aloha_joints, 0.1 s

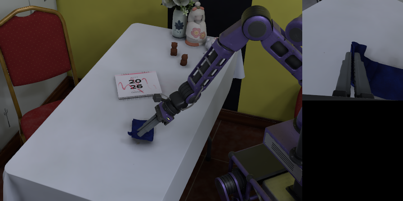R joints -56 41 4 110 144 22 19, 290 583 828, 15 75 -65, 98 -20 0, 5. Torso joints 45. Camera -931 1037 2003, 73 -30 -62, -39 -92 -1
[-0.982, 0.713, 0.074, 1.919, 2.515, 0.382, 0.336, 0.06, 0.045]

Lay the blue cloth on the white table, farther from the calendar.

[-0.988, 0.636, 0.141, 1.910, 2.471, 0.287, 0.388, 0.05, 0.045]
